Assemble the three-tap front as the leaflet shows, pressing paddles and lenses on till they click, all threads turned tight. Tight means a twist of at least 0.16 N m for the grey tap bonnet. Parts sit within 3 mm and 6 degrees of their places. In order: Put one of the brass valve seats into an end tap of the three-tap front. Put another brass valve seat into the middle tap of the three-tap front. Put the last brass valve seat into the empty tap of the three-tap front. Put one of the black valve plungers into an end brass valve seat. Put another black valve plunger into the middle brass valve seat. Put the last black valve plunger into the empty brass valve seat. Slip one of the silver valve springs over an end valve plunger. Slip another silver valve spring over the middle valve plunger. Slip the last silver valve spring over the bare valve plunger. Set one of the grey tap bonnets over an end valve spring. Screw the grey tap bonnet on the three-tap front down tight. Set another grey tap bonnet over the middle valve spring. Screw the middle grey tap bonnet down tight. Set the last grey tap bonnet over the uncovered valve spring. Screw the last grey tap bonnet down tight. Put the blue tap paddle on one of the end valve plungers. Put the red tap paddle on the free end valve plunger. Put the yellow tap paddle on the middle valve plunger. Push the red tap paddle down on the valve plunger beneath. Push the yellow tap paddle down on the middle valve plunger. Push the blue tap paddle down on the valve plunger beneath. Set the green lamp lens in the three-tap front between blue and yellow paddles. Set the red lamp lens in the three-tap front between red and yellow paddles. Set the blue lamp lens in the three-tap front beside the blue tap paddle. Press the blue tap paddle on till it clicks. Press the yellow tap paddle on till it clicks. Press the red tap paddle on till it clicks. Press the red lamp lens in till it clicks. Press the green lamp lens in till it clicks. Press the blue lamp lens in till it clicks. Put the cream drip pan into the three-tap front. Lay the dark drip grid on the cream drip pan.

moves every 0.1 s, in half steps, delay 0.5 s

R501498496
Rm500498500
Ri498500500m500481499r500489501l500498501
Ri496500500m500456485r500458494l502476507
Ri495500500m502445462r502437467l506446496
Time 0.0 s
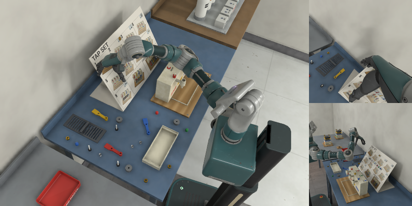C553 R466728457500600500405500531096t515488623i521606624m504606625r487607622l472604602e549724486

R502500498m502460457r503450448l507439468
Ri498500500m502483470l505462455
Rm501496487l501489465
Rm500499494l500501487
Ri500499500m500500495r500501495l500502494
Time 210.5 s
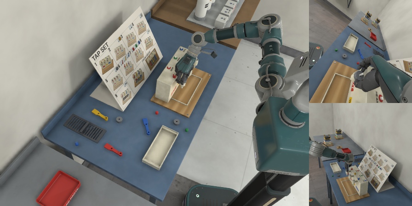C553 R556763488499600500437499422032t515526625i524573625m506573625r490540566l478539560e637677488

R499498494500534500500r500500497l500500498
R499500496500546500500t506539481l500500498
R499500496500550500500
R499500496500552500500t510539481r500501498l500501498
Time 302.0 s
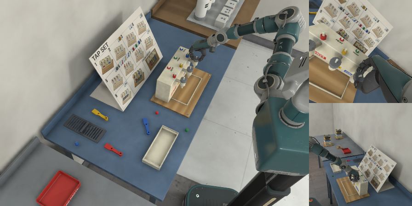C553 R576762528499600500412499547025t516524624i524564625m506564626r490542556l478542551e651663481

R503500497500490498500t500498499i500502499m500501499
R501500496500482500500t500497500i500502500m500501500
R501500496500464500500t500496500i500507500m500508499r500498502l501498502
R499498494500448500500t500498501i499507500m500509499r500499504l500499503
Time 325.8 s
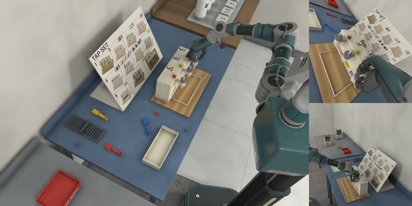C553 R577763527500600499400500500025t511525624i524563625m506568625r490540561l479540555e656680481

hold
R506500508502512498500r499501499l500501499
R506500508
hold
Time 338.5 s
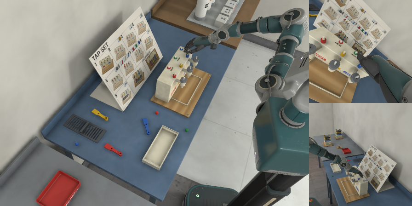C553 R576757528499600500412500547000t555588586i518605624m503598625r484608619l461606598e655663479

R499494496t498498498i500494498
R501486496l500500498
R499472494
R494458490
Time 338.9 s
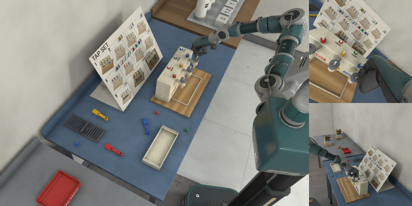C553 R576757528499600500412500547000t524547583i517552626m506544579r490540569l477538564e655663479

R481448483502500502500i500501500
R465444476
R443454460501500504500i500502501
R424470448503500505500
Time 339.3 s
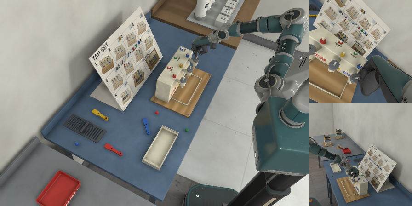C553 R576755528500600500412500547000t521544580i517547624m506544575r490540566l478539560e656662478

R411492439503500507500
R408510436503500507500
R410522436503502507500
R413528439503502507500
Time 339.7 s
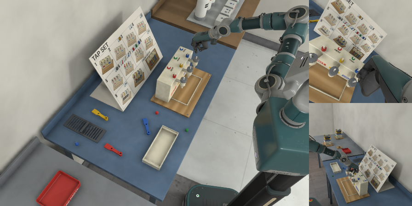C553 R572746525498600500412498547000t521544580i517547624m506544575r490540566l478539560e656658477

R415532442504500509500
R415534442504500509500
R415536440505500507500
R415538440505500507500
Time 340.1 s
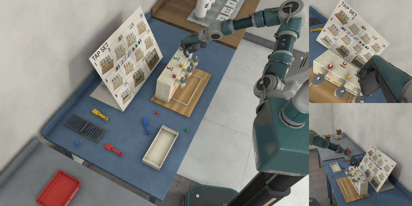C553 R555743514495600502412494546000t521544580i517548625m506544575r490540566l478539560e646654480

R417538442505500507500
R417538442505500507500
R419538441505500507500
R419540441504500509500
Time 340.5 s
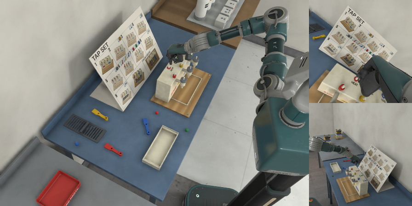C553 R534751500489599505412488547000t521544580i517548625m506544575r490540566l478539560e634674488

R419538443504500509500
R417538442505500507500e421572478
R417538442505500507500e420568472
R417538440505500507500e422566464
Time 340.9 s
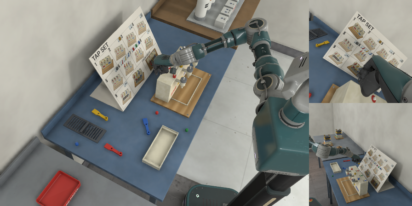C553 R518758490485599507413483546000t521544580i517548625m506544575r490540566l478539560e623687490

R419538441505500507500e423564458
R419538443505500507500e425562450
R421540443505500507500e426556444
R421542443505500507500e426550438
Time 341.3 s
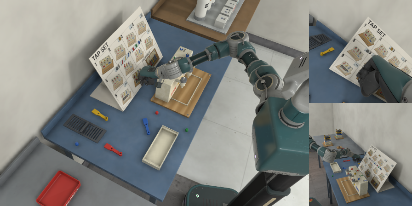C553 R497768477479597510414477546000t521544580i517548625m506544575r490540566l478539560e603707485

R422540445505500507500e429544435
R428540449503500507500e433538432
R438538457503500507500
R450534466
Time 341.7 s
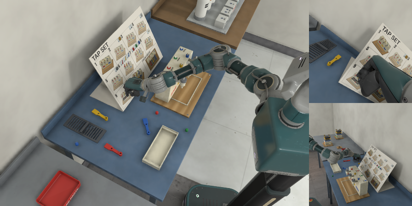C553 R479777465475596513415472545000t521544580i517548625m506544575r490540566l478539560e586720475

R466528476
R479522483
R492514490
hold
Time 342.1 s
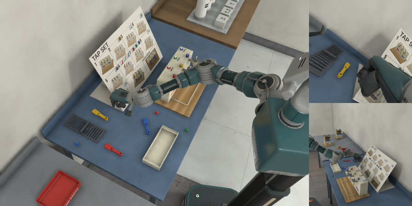C553 R464785456471595514416468544000t521544580i517548625m506544575r490540566l478539560e575726465

hold
R502498498
hold
hold
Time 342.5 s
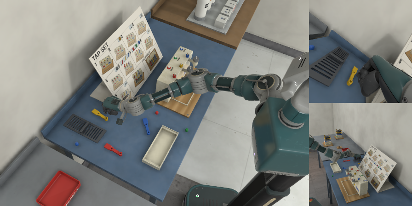C553 R455792450470594515417466544000t521544580i517548625m506544575r490540566l478539560e567730454

R504498499
R504498501
hold
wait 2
R502510498
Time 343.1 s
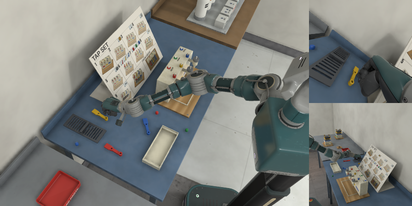C553 R455792450469594515417466544000t521544580i517548625m506544575r490540566l478539560e567731454

R502522498
R502534498
R502536498
R502530498
R503518497
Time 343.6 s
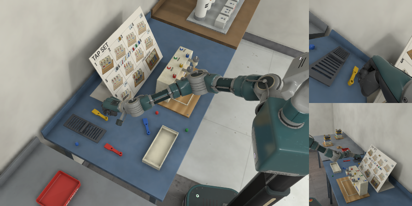C553 R455792451469594515417466544000t521544580i517548625m506544575r490540566l478539560e567731454

hold
R504502499502500500500
R507502495
R512502491
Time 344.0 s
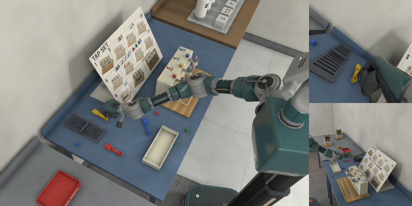C553 R455800451470594515417466544000t521544580i517548625m506544575r490540566l478539560e567734450

R520502484i500498499
R527500480e513502515
R532502476i500496499
R535502473
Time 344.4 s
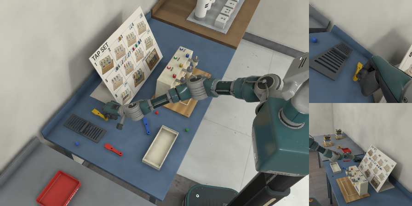C553 R455801451469594515417465544000t521544580i517548625m506544575r490540566l478539560e567734450

R535502471i500499500
R535502471i500496499
R533502473i500496499
R530500476i501495498
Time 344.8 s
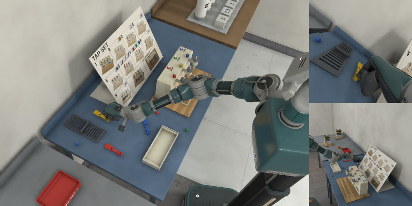C553 R459801448469594516417465544000t521544580i517549625m506544575r490540566l478539560e570735453

R525502479i501495498
R520500486i500498499
R510500490i500499500
R505498495i500499500
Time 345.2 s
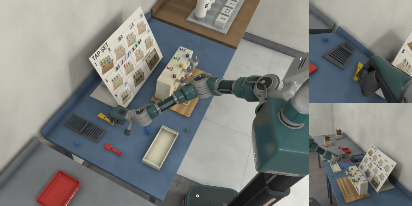C553 R465801443469594516417465544000t521544580i517550625m506544575r490540566l478539560e573736454

R502494498
R502486498i499500500
R502472498i499502501
R502462498e498482516
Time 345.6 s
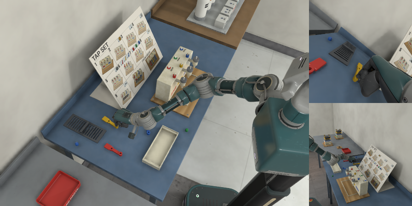C553 R470801439469594516417465544000t521544580i518545623m506544575r490540566l478539560e576738456

R502458498i500502501
R500460498
R500474498
hold
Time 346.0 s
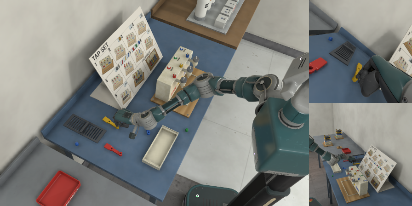C553 R470800439469594516417465544000t521544580i518545623m506544575r490540566l478539560e577737456

hold
hold
Rt500500502i499503501
Rt499498518i499517504m499501511
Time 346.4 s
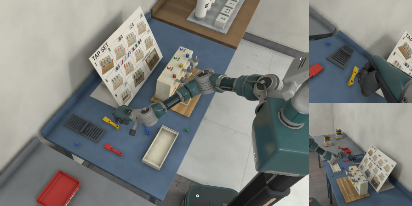C553 R470792439469594516417465544000t521544580i517547624m506544575r490540566l478539560e577734459

Rt497481538i501533504m499510532
Rt495458540i504545500m499539546l501500500
Rt496448524i504538497m501559537
Rt498465507i503526496m501545517
Rt499481497i504515496m501528502
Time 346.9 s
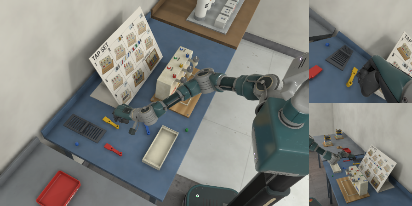C553 R470791439469594516417465544000t521544582i517550625m506544575r490540566l478539560e577734460

hold
hold
R513490495498494500500t500508501i501498500m500495500
R527484492499486496500t500514502i500492500m500488500
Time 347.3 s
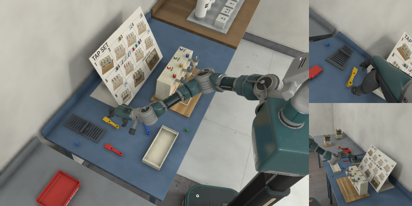C553 R470791439469594516417465544079t516499626i520596627m506590626r490540566l478539560e577734460

R545484492498474491500t500517501i500491500m500488500
R558492489495462487500t500513500i500493499m500488500
R567498486495452485500t500512500i500492499m500488500e544446561
R571500485496446483500t500513500i500490500m500488500
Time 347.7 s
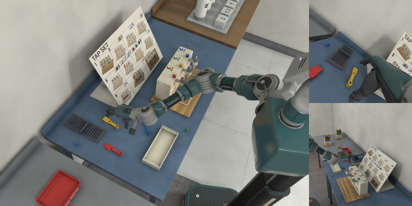C553 R470791439469594516417465544096t515488623i523603625m506606625r490540566l478539560e577734460

R569502485499444479500t500514500i500489500m500488500
R569504483499444479500t500511500i500488500m500488500
R569506483501444480500t500507500i500489500m500489500
R569508483502444480500t500501500m500495500
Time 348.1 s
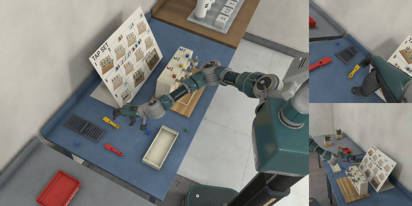C553 R482789436475597506406474520066t515509624i523590626m506588625r490540566l478539560e585726471

R565508484504450482500t500502500i500494500m500496500
R557510484505460487500i500498499
R544512487504472491500t500509498i500495499m500495498r500500498l501501498
R529514490501484494500t500502500i500498500m500498500r500500499l501501500
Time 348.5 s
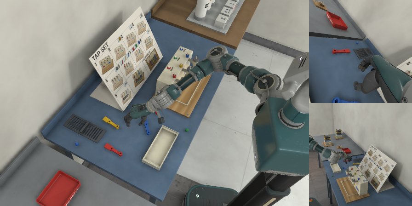C553 R495790433487599498402486486039t515522624i523577626m506575625r490540566l478539560e590716478

R516508493t500498500i500500501m500501500r500500501
Rr500500501l500500501
hold
hold
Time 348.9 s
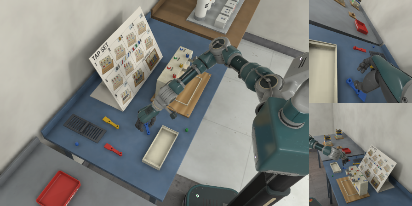C553 R508792430498600499411498455030t515524624i523570625m506569625r490540566l478539560e591706482

R502510498
R502522498502498500500
R502528498
R502526498
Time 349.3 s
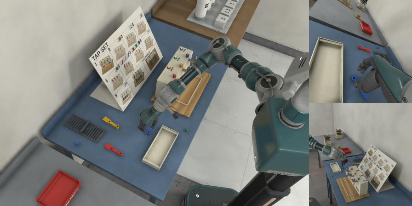C553 R511794429500600499413499451030t515524624i523570626m506569625r490540566l479539560e591705483

R502524498e487506493
R502524498
R501520496
R503516497
hold
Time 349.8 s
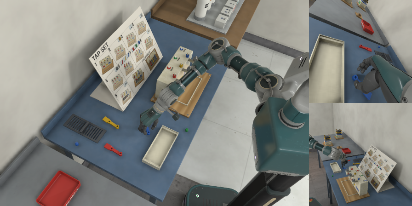C553 R511798430500600500413500450031t515524624i523570626m506569625r490540566l479539560e590708481

R502500498
hold
Rt500505500i500493499m500496500
hold
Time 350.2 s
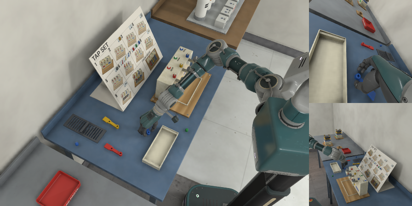C553 R511803430500600500413500450031t515524624i523570626m506569625r490540566l479539560e588709480

Rm500496500
Rt500503500i500496500m500496500
Rt500503500i500496500m500496500
Rt500503500m500496500
Rt500504500i500496500m500496500
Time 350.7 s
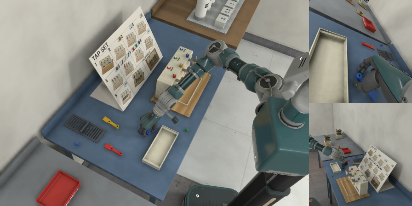C553 R511804430500600500413500450028t515525624i523568626m506569625r490540566l479539560e588709480

Rt500504500i500496500m500496500
Rt500499500i500499500m500495500
Ri500501500m500495500
Rt500507498i500497499m500498499r500500499l500500499
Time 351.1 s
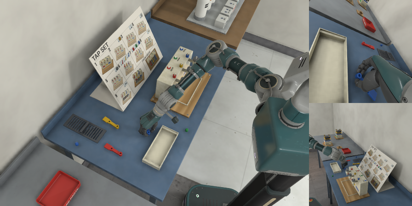C553 R511804430500600500413500450016t515530624i523560625m506562625r490540566l479539560e588709480

Rt501515496i499494498m500498498r500500497l500500497
Rt501512497i499495498m500499498l501500497
Rm500496498r500500497
Rt501511497i499494498m500495497r500500497l501501497
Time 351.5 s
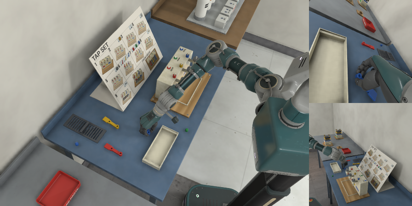C553 R511803430500600500413500450012t515532625i524558626m506559625r490540566l479539560e588709480

Rm500494497
Rr500500497l500500498
Rt501512496r500501497l500500498
Rm499495498l500500498
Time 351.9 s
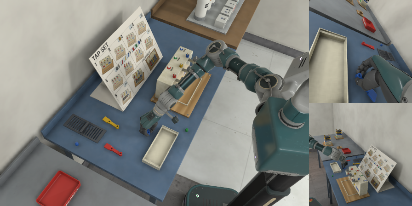C553 R511804430500600500413500450009t515534624i524558625m506559625r490540564l479539557e588709480

R503500497
Rr500501498l500501498
hold
hold
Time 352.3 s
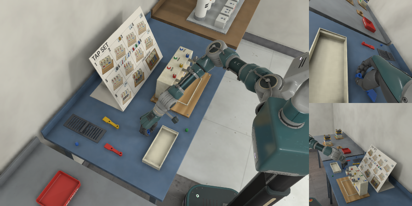C553 R511804430500600500413500450009t515534624i524558625m507558625r490540560l479540555e588709480

R503488497t501511497i498493498r499501499l500501499
R503472497
R502448498500508500500
R502430498500518500500
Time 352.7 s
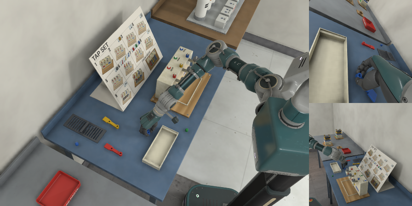C553 R511804430500600500413500450009t515534624i524558625m506558625r490541557l478541552e588710480

R504410499500528500500
R505400503500536500500
R508394512500542500500t501513495i499492497m500494497r500501500
R512396519500544498500t501515495m500493497
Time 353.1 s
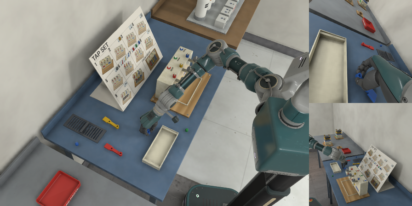C553 R511801430500600500413500450009t515534624i523558625m506558625r490542556l478542551e589708481

R518400529500546498500t501517494i498491497
R522406540500548500500
R529416554500550500500m500492497
R535426563500550500500
